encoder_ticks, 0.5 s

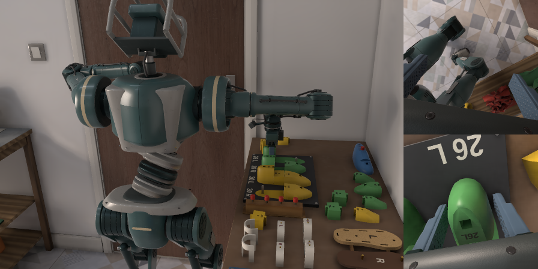R joints 74 81 -93 116 -101 74 126, 357 -380 26, 0 -1 -100, 100 0 0, 59. L joints 96 41 -78 142 105 -96 147, 250 120 202, 0 -1 -100, 70 -71 1, 110. Torso joints 347. Base. Camera -1173 -423 716, 91 20 -36, 20 -98 -4
2886,2971,987,3365,895,2892,3485,59,3142,2511,1163,3664,3247,957,3726,110,347,0,0,2048

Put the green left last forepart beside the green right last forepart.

2956,3007,1068,3403,976,3019,3452,59,3142,2510,1163,3664,3247,957,3726,110,347,0,0,2048
